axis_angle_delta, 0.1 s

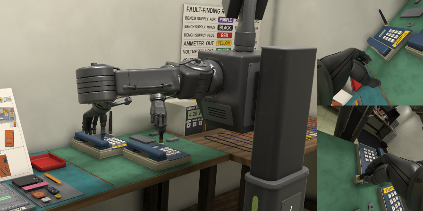R 430 -23 83, -2 1 -100, -80 60 2, 9, tips 13 29 105, 20 51 106, 5 51 105, -8 34 56, -18 32 50. L 425 289 117, 0 0 -100, -99 17 0, 60, tips 12 -3 105, 17 -75 105, 4 -76 106, -11 -76 102, -22 -76 91. Base. Camera -717 1119 526, 70 -68 -21, -69 -72 5

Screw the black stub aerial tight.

right position: 0.0 0.0 0.0; rotation: -0.04 -0.02 1.00 4.9; gripper: 0.6; thumb: 0.0 0.1 0.0; index: 0.1 0.0 0.0; middle: 0.0 -0.5 0.0; ring: 0.0 0.0 -0.1; little: 0.0 0.0 0.0
left position: 0.0 0.0 0.0; gripper: 6.1; thumb: 0.0 0.0 0.0; index: 0.0 0.0 0.0; middle: 0.0 0.0 0.0; ring: 0.0 0.0 0.0; little: 0.0 -0.1 0.0
base: 0.0 0.0 0.0
